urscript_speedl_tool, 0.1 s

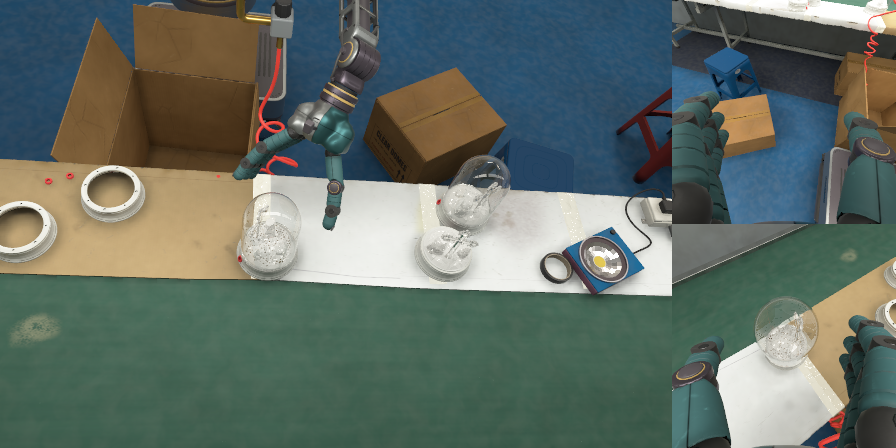R 69 1119 720, -37 68 -63, -86 1 52, 202, tips 0 -120 232, 37 117 235, 0 117 234, -37 117 234. L 369 1197 1888, 25 52 -82, -95 -4 -31, 202, tips 0 120 232, 37 -117 234, 0 -117 234, -37 -117 234. Camera 2091, 14 86 50, 99 -16 0

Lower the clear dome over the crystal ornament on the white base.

speedl(in_tool([0.034, -0.003, -0.184, 0.00, 0.00, 0.00]), a=5) # right
rq_move(0) # right
set_thumb([0.000, 0.000, 0.000]) # right
set_index([0.000, 0.000, 0.000]) # right
set_middle([0.000, 0.000, 0.000]) # right
set_ring([0.000, 0.000, 0.000]) # right
speedl(in_tool([0.000, 0.000, -0.001, 0.00, 0.00, 0.00]), a=5) # left
rq_move(0) # left
set_thumb([0.000, 0.000, 0.000]) # left
set_index([0.000, 0.000, 0.000]) # left
set_middle([0.000, 0.000, 0.000]) # left
set_ring([0.000, 0.000, 0.000]) # left
